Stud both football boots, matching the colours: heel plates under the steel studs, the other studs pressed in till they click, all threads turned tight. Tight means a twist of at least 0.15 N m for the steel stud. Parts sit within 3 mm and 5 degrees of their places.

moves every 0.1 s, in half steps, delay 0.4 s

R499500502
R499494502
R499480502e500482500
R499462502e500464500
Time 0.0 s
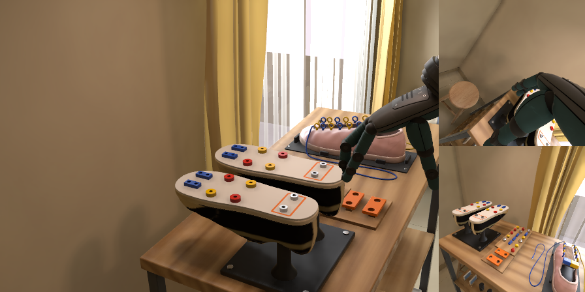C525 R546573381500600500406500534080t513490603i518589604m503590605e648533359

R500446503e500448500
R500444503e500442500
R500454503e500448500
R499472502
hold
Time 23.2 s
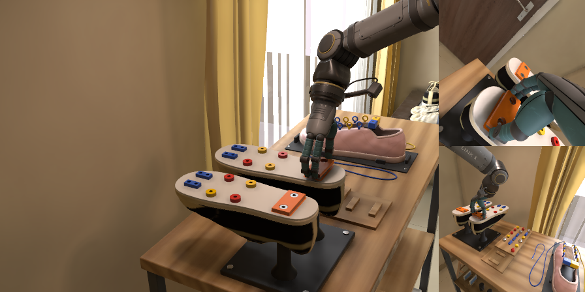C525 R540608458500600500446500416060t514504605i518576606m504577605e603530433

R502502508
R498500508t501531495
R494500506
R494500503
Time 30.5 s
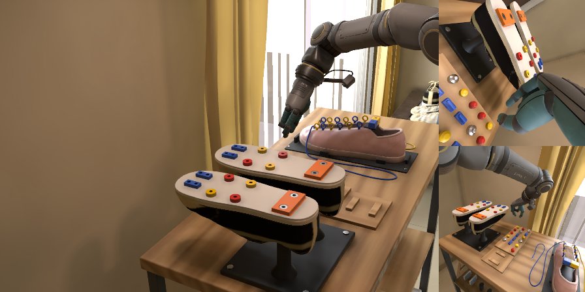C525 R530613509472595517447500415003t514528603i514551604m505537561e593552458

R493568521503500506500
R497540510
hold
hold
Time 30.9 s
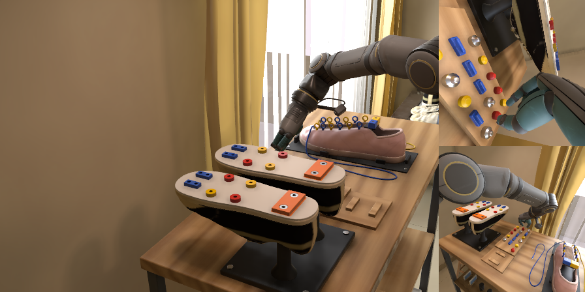C525 R526631521463590524447500415010t513523604i513556605m505537562e592567467

hold
R500500500
R500508500
R500518500
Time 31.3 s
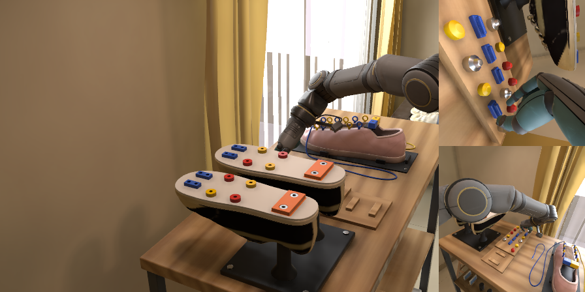C525 R525640523460588525447500415012t513522605i513556605m505537562e593575470

R500524500
R500524500
R500520500
R500514500
hold
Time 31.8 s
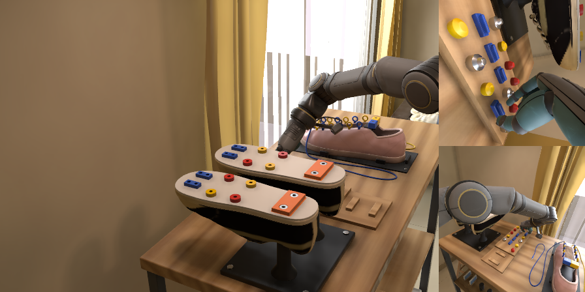C525 R525641524460588525447500415012t513522605i513556605m505537562e593576470

R500506500
hold
hold
Ri500501500
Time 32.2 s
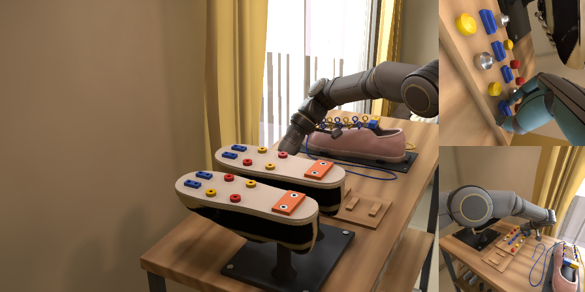C525 R525644524460588525447500415011t513522605i513556605m505537562e593578471

hold
R500502500t500506500i500495500
R500500500i500496500
R500498500t500501500i500495500
Ri501494500
R498498499i501494500
Ri501494500
Rt500503499i500497499
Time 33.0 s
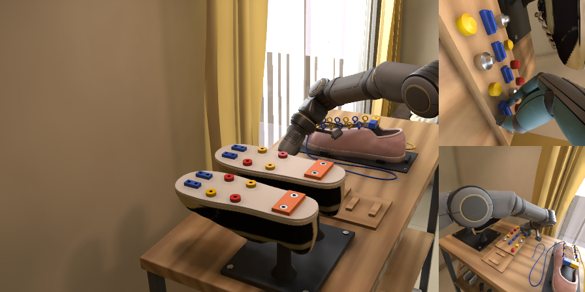C525 R525644524460588525447500416010t513523605i512555606m505537562e593578471

Rt500508498i501492497m500500499
R502498501t501514496i502487495m500500497
R500496500t502517495i503484493
R500490500m500500497
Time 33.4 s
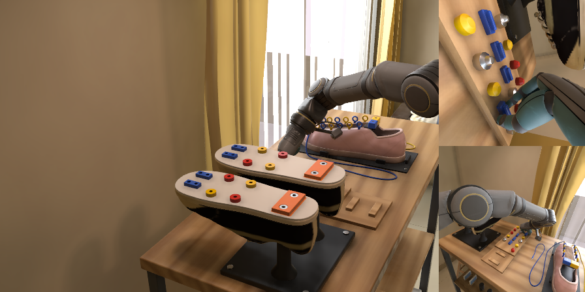C525 R525644523460588525447500415007t513523605i513550606m505537562e593578471

R500482500m500500497
R499462497
R497436494m500500497
R489410483e493438476
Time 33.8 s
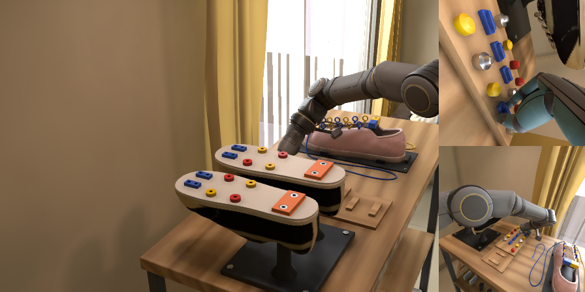C525 R525644524460588525447500415003t513526604i513548605m505537560e593578471

R482388470
R475376457m500500498
R472370451
R469370447
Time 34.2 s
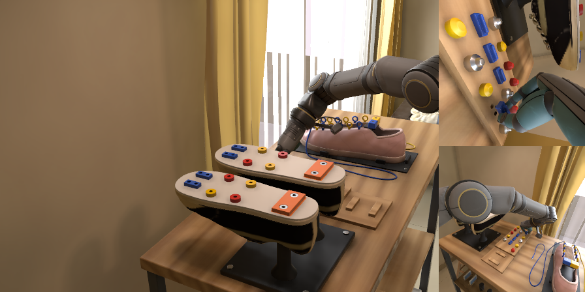C525 R525639523460588525447500416003t513526604i514547605m505537557e593575470

R468372445m500500498
R461384434
R451404417
R439434402500498500500
